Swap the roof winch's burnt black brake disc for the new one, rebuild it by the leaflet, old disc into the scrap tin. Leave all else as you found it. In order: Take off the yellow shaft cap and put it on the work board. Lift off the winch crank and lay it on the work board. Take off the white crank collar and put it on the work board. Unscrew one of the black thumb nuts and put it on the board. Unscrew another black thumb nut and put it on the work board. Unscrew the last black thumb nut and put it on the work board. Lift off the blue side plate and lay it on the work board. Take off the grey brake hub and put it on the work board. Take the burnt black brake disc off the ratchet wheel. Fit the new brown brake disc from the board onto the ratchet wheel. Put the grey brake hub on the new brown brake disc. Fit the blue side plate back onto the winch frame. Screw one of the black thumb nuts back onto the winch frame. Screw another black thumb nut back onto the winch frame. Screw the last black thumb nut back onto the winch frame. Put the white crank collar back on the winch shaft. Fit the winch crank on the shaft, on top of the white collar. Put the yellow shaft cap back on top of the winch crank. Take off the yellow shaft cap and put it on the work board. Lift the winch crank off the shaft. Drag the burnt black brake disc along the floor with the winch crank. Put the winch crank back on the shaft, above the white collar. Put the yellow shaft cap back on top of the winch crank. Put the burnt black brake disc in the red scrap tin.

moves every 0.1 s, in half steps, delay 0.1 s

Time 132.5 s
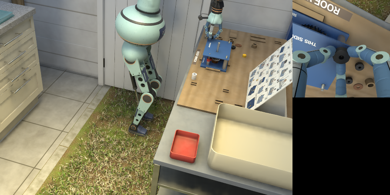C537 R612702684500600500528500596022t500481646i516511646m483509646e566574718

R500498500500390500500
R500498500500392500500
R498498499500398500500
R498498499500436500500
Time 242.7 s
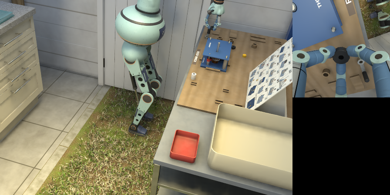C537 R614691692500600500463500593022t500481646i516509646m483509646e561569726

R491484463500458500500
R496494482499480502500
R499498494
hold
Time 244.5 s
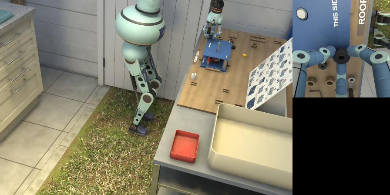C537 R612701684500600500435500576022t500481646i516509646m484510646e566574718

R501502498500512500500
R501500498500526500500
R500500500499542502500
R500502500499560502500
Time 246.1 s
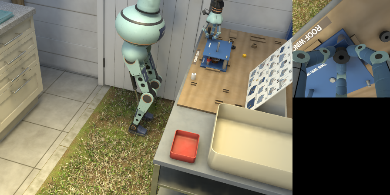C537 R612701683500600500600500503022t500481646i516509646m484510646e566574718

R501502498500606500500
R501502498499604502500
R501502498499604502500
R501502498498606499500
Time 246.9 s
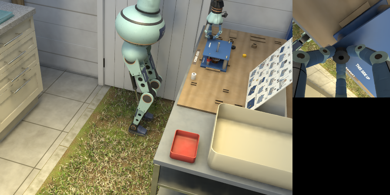C537 R612701683500600500502500400022t500481646i516509646m484509646e566574718

R501502498499606502500
R501502498500606500500i481490489m518492490
R501502498498604499500
R501502498497606500500
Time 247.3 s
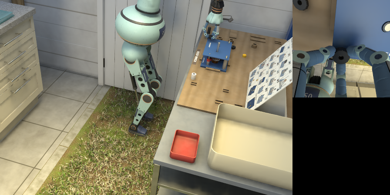C537 R612701683500600500430500428022t500481646i516509646m483509646e566574718

R501502498499604502500
R501502498500604500500
R501502498500604500500
R501502498500600500500
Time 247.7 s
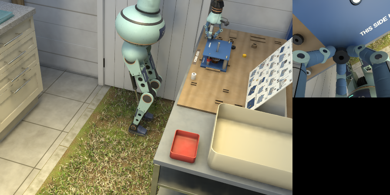C537 R612701684500600500400500499022t500481646i516509646m483510646e566574718

R501502498500564500500
hold
hold
hold
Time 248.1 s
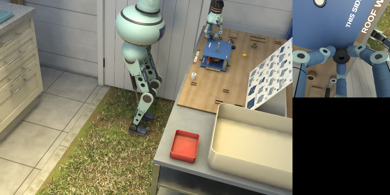C537 R612702683500600500411500545022t500481646i516509646m483510646e566574718

R501500498t500507497i490495495m509495496
R501500498500498500500t500499500i499500500m501500500
R500500500500492500500t500498500i502501500m498501500
R500500500500480500500t500496500i503501500m497502500
R500500500500446500500t500494500i506503499m496502499
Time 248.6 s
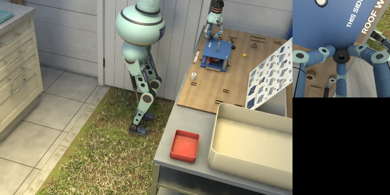C537 R612701683500600500409500541026t500479646i518511647m481511647e566574718

R500500500500410500500i506503500m495503500
R500500500500394500500t500497501i504502500m497502500
R500500500500388500500
R500500500501388498500
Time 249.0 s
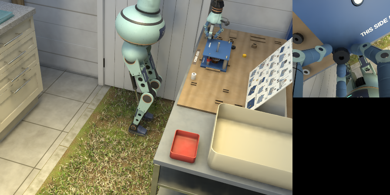C537 R613701683500600500403500476037t500474646i523513646m477513646e566574718

R500500500501390498500
R498500499500390500500
R498500499500390500500
R500500500502388501500
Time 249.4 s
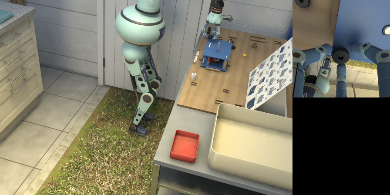C537 R612701683500600500452500412037t500474647i523513646m477513646e566574718

R500500500502388501500
R500500500501390498500
R500500500501388498500
R500500500500390500500
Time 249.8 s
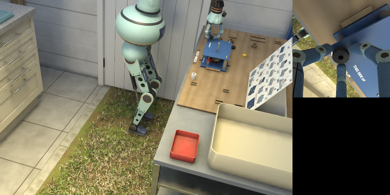C537 R612701683500600500533500406037t500474647i523513646m477514646e566574718

R500500500500388500500
R500500500500390500500
R500500500502390501500
R500500500502390501500
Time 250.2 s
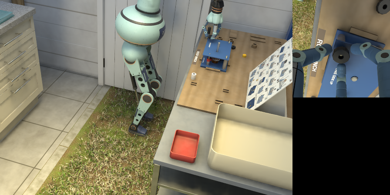C537 R612701683500600500592500461037t500474647i523513646m477513646e566574718

R500500500501390498500
R500500500501390498500
R500500500500388500500
R500500500500388500500
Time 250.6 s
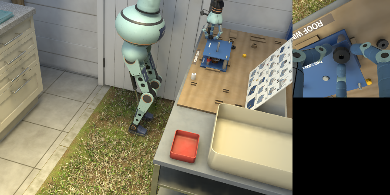C537 R612701683500600500595500532037t500474647i523513646m477514646e566574718

R500500500500390500500
R500500500500390500500
R500500500500390500500
R500500500500390500500
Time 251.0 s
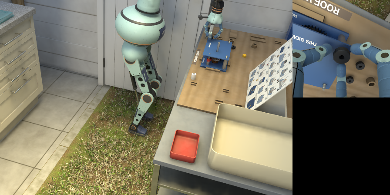C537 R612701683500600500530500595037t500474647i523513646m477514646e566574718

R500500500500388500500
R500500500501390498500
R500500500501396498500
R500500500500436500500
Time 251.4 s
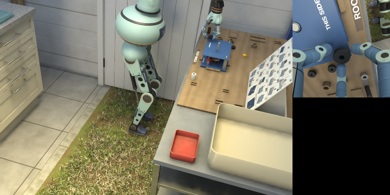C537 R612701683500600500450500586037t500474647i523513646m477514646e566574718

R500500500500478500500
hold
hold
Rt500505500i496498500m503498500
hold
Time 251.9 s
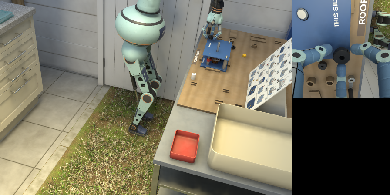C537 R612701683500600500434500575037t500474647i523513646m477513646e566574718

R500500500500502500500t500505500m503498500
R500500500500506500500t500505500i496498500m503498500
R500500500500516500500t500505500i496498500m503498500
R500500500500530500500t500505500i496498500m503498500
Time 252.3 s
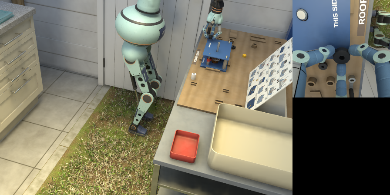C537 R612701683500600500436500577027t500480647i519511646m480511646e566574718

R500502500499560502500t500501500i499500500m500499500
R499502502499592502500t500505497i494497497m505496497
R499502502500608500500t500509495i489494494m510493495
R500502500500608500500t500512494i485492492m513492493
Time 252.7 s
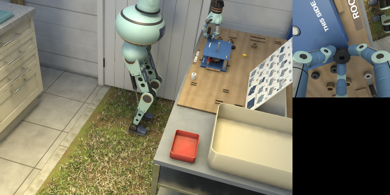C537 R612701683500600500475500597025t500481647i518510647m482511646e566574718

R500500500500610500500i486493493
R502500501500610500500m512492494
R502500501500610500500
R502500501500610500500
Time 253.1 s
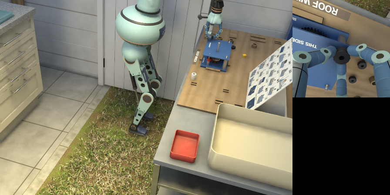C537 R612702683500600500554500584023t500482646i518510646m483511646e566574718

R503500500500610500500
R501500498500608500500
R501500498499610502500
R503500500499610502500
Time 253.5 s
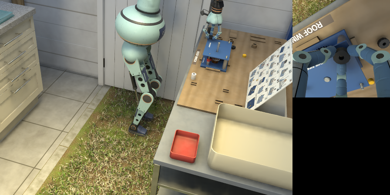C537 R612702683500600500598500518022t500482646i518510646m483510645e566574718

R501500498500608500500
R501500498498610499500i486494494m510492495
R501500498498610499500
R501500498500610500500
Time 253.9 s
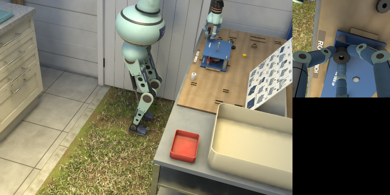C537 R612702684500600500580500440022t500482646i518509646m483510645e566574718

R501500498500610500500
R501500498500608500500
R500500497500610500500
R500500497499610502500
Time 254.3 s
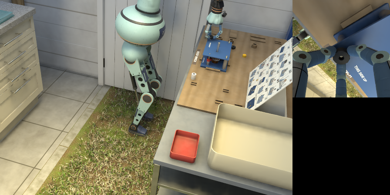C537 R612702684500600500510500401022t500482646i517510646m483510646e566574718

R500500497499608502500
R498500499500610500500
R498500499498608499500
R498500499499610502500
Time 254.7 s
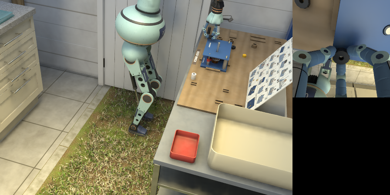C537 R613702683500600500442500418022t500482646i517510646m482510646e566574718

R500500500499610502500
R500500500499610502500
R500500500500610500500
R500500500500604500500i488493494m512493494
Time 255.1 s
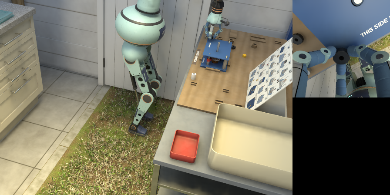C537 R613702683500600500400500497022t500482646i517510646m482510646e566574718

R500500500500564500500
R500500500499524502500
Rt500510496i490494495m509493495
Rt500508497i492495496m507494496
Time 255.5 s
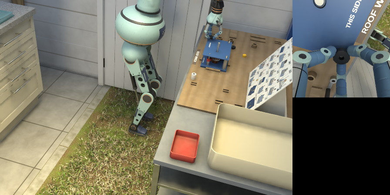C537 R612702683500600500411500545022t500482646i517510646m483510646e566574718

Rt500506497i494496497m506496497
Rt500502499i498499499m502498499
R500500500500498500500t500499500i501500500m499500500
R499500502500492500500t500497500i502501500m498502500
R499500502500482500500t500495500i504502500m496502500
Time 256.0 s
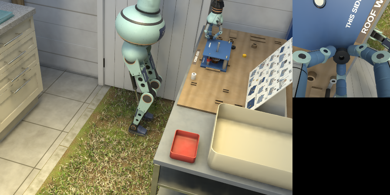C537 R612702683500600500411500545025t500481647i518510646m482511646e566574718

R500500500501450498500t500493500i505503500m495503500
R500500500501414498500i503502500m497502500
R498500499500398500500t500497500
R500500500500398500500
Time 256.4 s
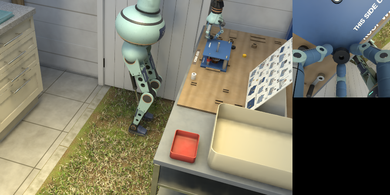C537 R612702683500600500402500519035t500475647i522512646m478513646e566574718

R500500500500398500500
R500500500501396498500
R500500500501394498500
R500500500500396500500
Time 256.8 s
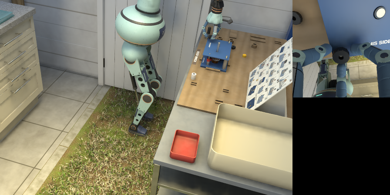C537 R612702683500600500417500445037t500473647i523513646m477514646e566574718

R500500500500396500500
R500500500502396501500
R500500500502396501500
R500502500501398498500
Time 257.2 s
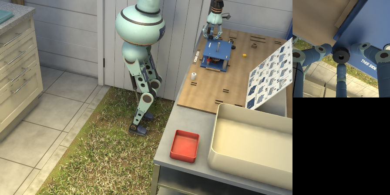C537 R612702683500600500490500400037t500473647i523513646m477514646e566574718

R500500500501396498500
R500500500500394500500
R500500500500398500500
R500500500500398500500
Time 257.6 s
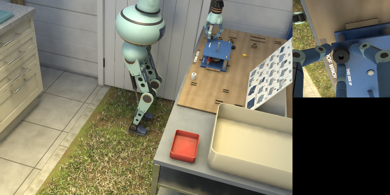C537 R612702683500600500563500422037t500473647i523513646m477514646e566574718

R500500500500398500500
R500500500500396500500
R500500500502396501500
R500500500502394501500
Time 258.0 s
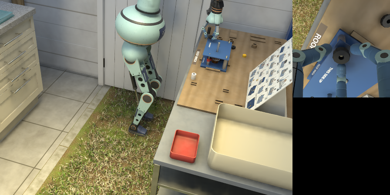C537 R612702683500600500599500488037t500473647i523513646m477514646e566574718

R500500500501396498500
R500500500501398498500
R500500500500398500500
R500500500500396500500
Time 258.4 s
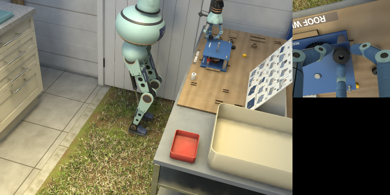C537 R612702683500600500584500554037t500473647i523513646m477514646e566574718

R500500500500396500500
R500500500500396500500
R500500500500396500500
R500500500500396500500
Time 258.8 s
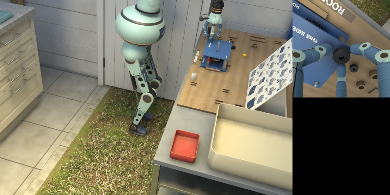C537 R612702683500600500512500599037t500473647i523513646m477514646e566574718

R500500500501396498500
R500500500501404498500
R500500500500440500500
R500500500500478500500
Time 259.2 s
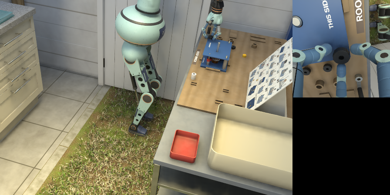C537 R612702683500600500441500580037t500473647i523513646m477514646e566574718

hold
hold
R500500500500502500500t500505500i496498500m503498500
hold
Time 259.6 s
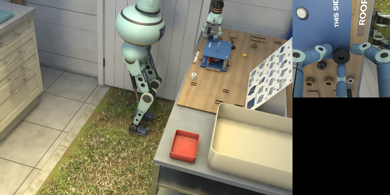C537 R612702683500600500433500574037t500473647i523513646m477514646e566574718

R500500500500504500500t500505500i496498500
R500500500500506500500t500505500i496498500m503498500
R500500500500514500500t500505500i496498500m503498500
R500500500500528500500t500501500i496498500m503498501
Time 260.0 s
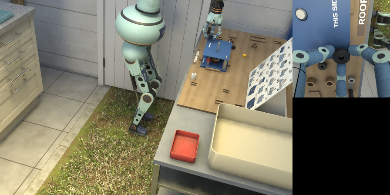C537 R612702683500600500435500576028t500479647i518511646m480512646e566574718

R500500500500562500500t500499500i501500500m503498501
R499500502499594502500t500502499i498499499m500499500
R500500500499606502500t500507498i492497497m505497497
R501502498500608500500t500511496i487494494m510493494
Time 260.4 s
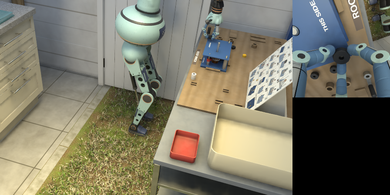C537 R612702683500600500464500593026t500479647i519509647m482511647e566574718

R501502498500610500500t500513494i485492492m513491492
R500500500500612500500m512491493
R500500500499612502500t500511495
R500500500499610502500
